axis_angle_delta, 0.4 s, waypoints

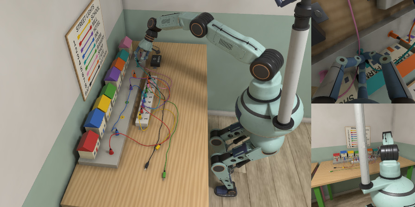R 642 -294 824, 39 35 -85, 65 55 53, 0, tips 0 -3 141, 11 2 145, -11 3 144. Base. Camera 331 1077 1790, 11 -71 -69, -99 -13 -2

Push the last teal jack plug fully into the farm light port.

position: -0.1 0.1 -0.7; rotation: 0.40 0.91 -0.08 0.1; gripper: 2.9; thumb: 0.0 1.8 -1.4; index: -3.3 -1.6 -2.8; middle: 3.3 -1.6 -2.8
base: 0.0 0.0 0.0
